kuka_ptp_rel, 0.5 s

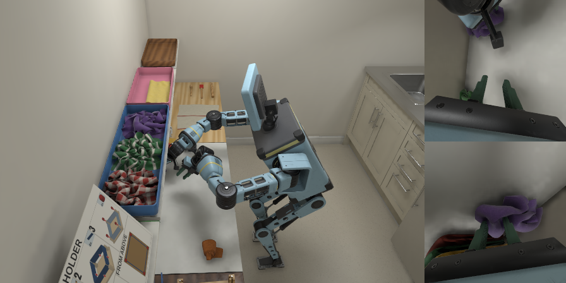R joints 119 8 -99 56 57 -67 -79, 753 -102 31, 56 -17 -81, 60 76 26, 33. L joints 121 25 -89 105 50 -83 -9, 611 66 118, 64 -2 -77, -77 1 -64, 34. Torso joints 314. Base. Camera 524 1316 1348, -5 -78 -62, -100 5 2

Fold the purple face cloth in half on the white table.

R: GRIP(25.7)
